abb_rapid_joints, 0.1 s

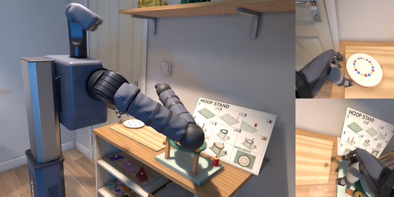R joints 47 46 -53 128 38 -94 86, 481 -150 169, -1 27 -96, 95 -31 -10, 53, tips 15 1 124, 15 93 125, 6 43 74, -10 40 67, -21 39 60. L joints 60 77 -96 106 17 -19 117, 519 332 50, 22 -53 -82, -92 -38 0, 53, tips 15 0 125, 15 -93 125, 6 -43 74, -10 -40 66, -21 -39 60. Torso joints 720. Base. Camera -348 -893 600, 64 72 -26, 76 -65 4
T_ROB_R: MoveAbsJ [47.5,45.9,-52.8,128.2,38.2,-93.8,86.1], vmax, fine, tool0;
T_ROB_R: g_MoveTo 52.8;
T_ROB_R: Set_thumb [15.0,0.5,124.4];
T_ROB_R: Set_index [14.8,93.1,125.4];
T_ROB_R: Set_middle [6.0,43.5,73.9];
T_ROB_R: Set_ring [-9.6,39.9,66.5];
T_ROB_R: Set_little [-21.0,38.7,60.0];
T_ROB_L: MoveAbsJ [59.7,76.7,-96.1,106.1,16.6,-18.7,116.5], vmax, fine, tool0;
T_ROB_L: g_MoveTo 53.0;
T_ROB_L: Set_thumb [14.7,-0.1,124.8];
T_ROB_L: Set_index [15.3,-93.0,125.2];
T_ROB_L: Set_middle [6.2,-43.1,74.2];
T_ROB_L: Set_ring [-9.8,-40.3,66.0];
T_ROB_L: Set_little [-21.1,-38.8,59.6];
Set_torso [719.7];
Set_base [0.0,0.0,0.0];

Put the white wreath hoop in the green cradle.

T_ROB_R: MoveAbsJ [48.9,40.1,-55.6,123.2,37.3,-88.3,83.1], vmax, fine, tool0;
T_ROB_R: g_MoveTo 52.7;
T_ROB_R: Set_thumb [14.8,0.6,124.4];
T_ROB_R: Set_index [14.8,93.1,125.5];
T_ROB_R: Set_middle [6.0,43.4,73.9];
T_ROB_R: Set_ring [-9.7,39.8,66.4];
T_ROB_R: Set_little [-21.2,39.1,59.6];
T_ROB_L: MoveAbsJ [58.3,76.3,-95.1,105.9,14.4,-18.9,118.2], vmax, fine, tool0;
T_ROB_L: g_MoveTo 52.9;
T_ROB_L: Set_thumb [14.6,-0.1,124.8];
T_ROB_L: Set_index [14.5,-93.1,124.8];
T_ROB_L: Set_middle [6.2,-43.1,74.3];
T_ROB_L: Set_ring [-9.8,-40.8,65.4];
T_ROB_L: Set_little [-20.9,-39.2,59.6];
